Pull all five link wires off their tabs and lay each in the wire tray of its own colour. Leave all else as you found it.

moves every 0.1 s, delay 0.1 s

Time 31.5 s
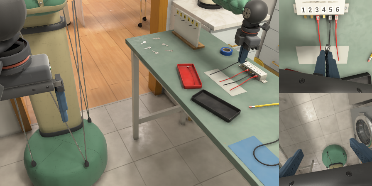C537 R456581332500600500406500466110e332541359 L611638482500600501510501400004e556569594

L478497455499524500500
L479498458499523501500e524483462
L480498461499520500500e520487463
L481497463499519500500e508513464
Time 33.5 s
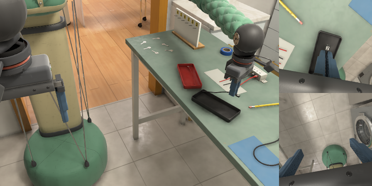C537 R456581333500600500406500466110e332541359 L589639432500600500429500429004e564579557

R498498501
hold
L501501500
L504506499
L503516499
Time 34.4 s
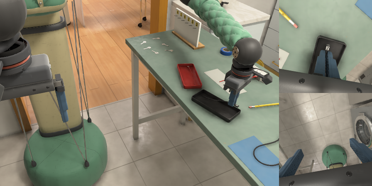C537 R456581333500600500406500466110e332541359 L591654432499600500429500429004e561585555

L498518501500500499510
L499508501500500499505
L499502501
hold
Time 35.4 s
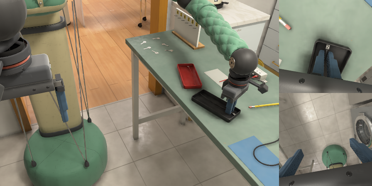C537 R456581333500600500406500466110e332541359 L591656432500600500429500429008e561585555

L514469530500485500500
L519477540500480500500
R499498501 L522485545500478500500
L522494545500477500500
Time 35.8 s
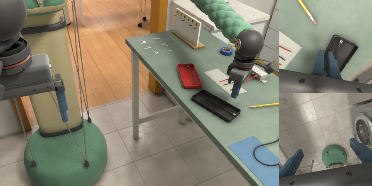C537 R456581333500600500406500466110e332541359 L597646444501600500447500415008e563575569

L523497546500476500500
L524499546500476500500
R498499501 L523498546500477500500
L522498546500477500500
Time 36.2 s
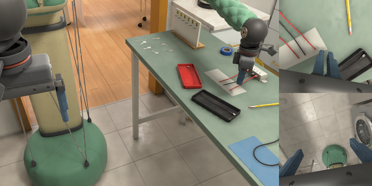C537 R456581333500600500406500466110e332541359 L608645463500600500479500402008e561569583

L522498546501477500500
L521499545501477500500
L522501545500477500500
L521507544500477500500
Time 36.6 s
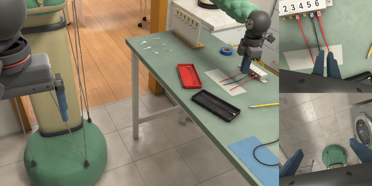C537 R456581333500600500406500466110e332541359 L616645480500600500509500400008e557569592

L520512540501479500500
L514516530501485500500
L507517516500492499500
R498499500 L502511507500496499500
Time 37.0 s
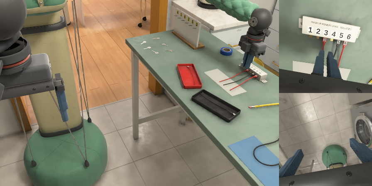C537 R456581333500600500406500466110e332541359 L625651498499600500539500408008e550576598

hold
hold
hold
R499498501 L499498501
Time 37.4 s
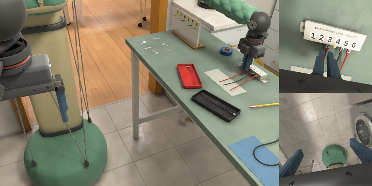C537 R456581333500600500406500466110e332541359 L626653499500600500541500409008e549576599

R499498501
L499502500
L498505500
L498506501
L498505501
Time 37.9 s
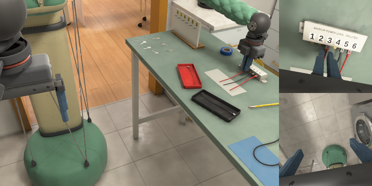C537 R456581333500600500406500466110e332541359 L626655499500600500541500409008e549577598

L499504500
L499502500
hold
hold
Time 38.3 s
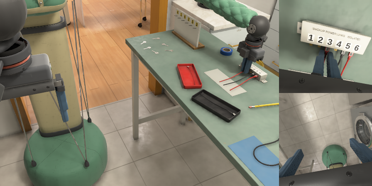C537 R456581333500600500406500466110e332541359 L626658499500600500541500409008e549578597

hold
L498498501500500500492
hold
hold
hold
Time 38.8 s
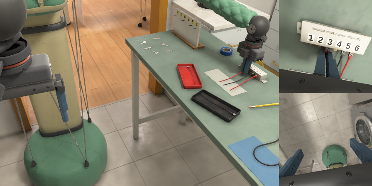C537 R456581333500600500406500466110e332541359 L626658499500600500541500409004e549578597

L497498500
L495498500
L495498498500496500500
L495498496500490500500
L494498498500497501500
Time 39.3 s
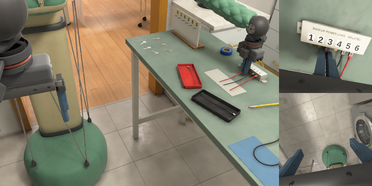C537 R456581333500600500406500466110e332541359 L626658498501600501545500411004e549578597

L492498503499515501500
L493498502499513501500
L495498497500491501500
L495498497500488502500e504506488
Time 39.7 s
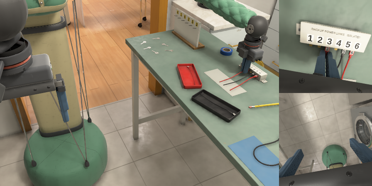C537 R456581333500600500406500466110e332541359 L626658499502600501538500408004e549578598

L492498501499509502500e505496496
L492498502499512501500
L494498497500490501500
L494498496500488502500
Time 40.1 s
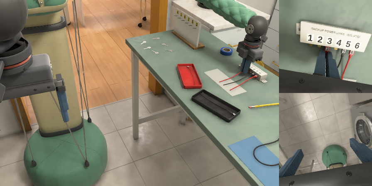C537 R456581333500600500406500466110e332542359 L625658499502600501539500408004e549577598

L492498501499510502500
L492498502499513502500
L494498497499490502500
L494498496500487502500
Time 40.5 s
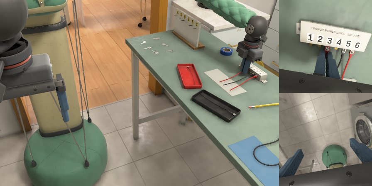C537 R456581333500600500406500466110e332542359 L625658498501600501538500408004e549578598

L492498501500511501500
L492498502499514501500
L494498497499490502500e502506490
L494498496500486502500e503507488
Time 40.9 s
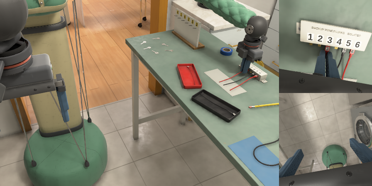C537 R456581333500600500406500466110e332542359 L625658498502600500537500407004e549578598

L492498501500510502500e506496494
L492498502499514502500e505496496
L494498497499488501500e501509490
L495498495499480501500
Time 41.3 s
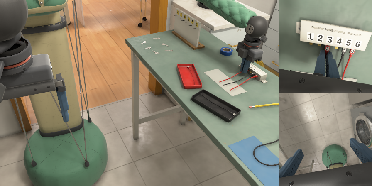C537 R456581333500600500406500466110e332542359 L625658498501600501538500407004e549577598

L493498498499498502500
L492498500499511502500
hold
L495498500
